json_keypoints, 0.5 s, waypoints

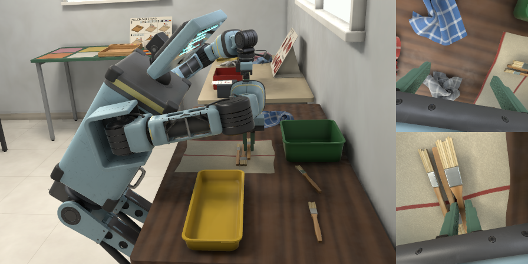R 447 52 37, 0 0 -100, 100 1 0, 13. L 440 333 180, 0 0 -100, 0 -100 0, 110. Base. Camera 466 -1376 645, -13 93 -35, 99 12 -6
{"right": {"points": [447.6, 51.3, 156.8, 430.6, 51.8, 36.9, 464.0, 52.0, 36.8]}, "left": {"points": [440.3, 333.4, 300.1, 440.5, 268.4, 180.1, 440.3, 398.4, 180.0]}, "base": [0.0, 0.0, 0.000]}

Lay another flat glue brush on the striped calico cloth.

{"right": {"points": [447.7, 51.4, 146.1, 433.0, 52.0, 26.1, 462.0, 52.2, 26.0]}, "left": {"points": [440.5, 333.5, 299.9, 440.6, 268.5, 180.0, 440.4, 398.5, 179.9]}, "base": [0.3, 0.0, 0.000]}
